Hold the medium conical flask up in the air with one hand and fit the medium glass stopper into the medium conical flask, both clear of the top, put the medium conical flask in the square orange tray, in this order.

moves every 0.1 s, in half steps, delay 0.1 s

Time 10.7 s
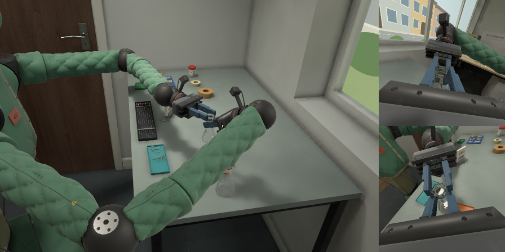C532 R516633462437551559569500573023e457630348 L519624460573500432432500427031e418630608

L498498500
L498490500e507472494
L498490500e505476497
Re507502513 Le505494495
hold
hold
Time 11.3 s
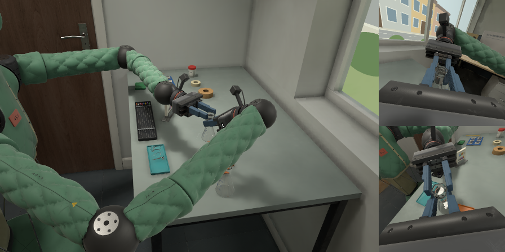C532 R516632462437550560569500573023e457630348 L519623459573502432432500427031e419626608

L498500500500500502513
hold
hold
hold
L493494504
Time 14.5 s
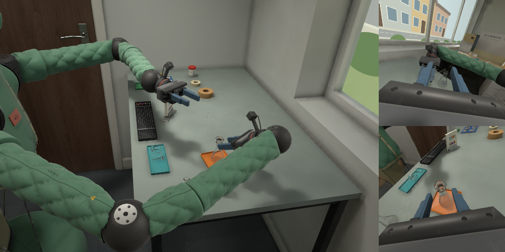C532 R534653463437550559569501573048e462638359 L504618473573502432432499427044e407621623

R538428464
R525448475
R510474489
hold
hold
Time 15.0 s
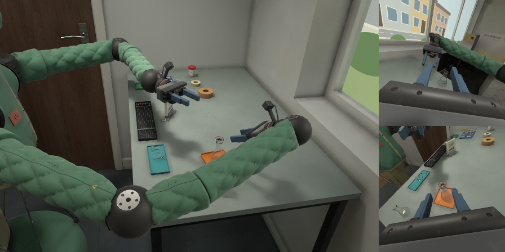C532 R541641455437550559569501573048e465630363 L504618473573502432432499427044e407621623

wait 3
R497496503
R497494503
hold
R496496501
hold
hold
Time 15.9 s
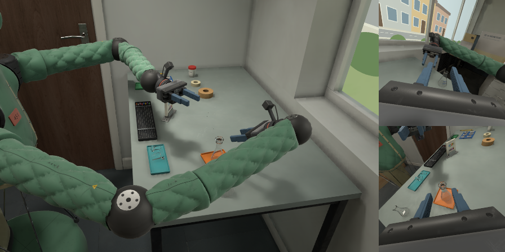C532 R541641456437550559569501573048e465630363 L504618473573502432432499427044e407621623

hold
hold
hold
hold
hold
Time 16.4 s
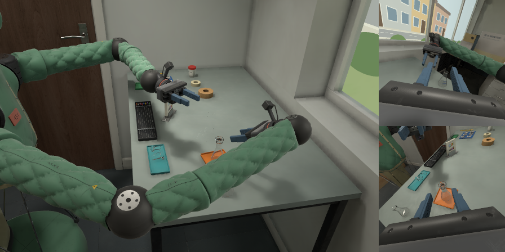C532 R541641456437550559569501573048e465630363 L504618473573502432432499427044e407621623

done
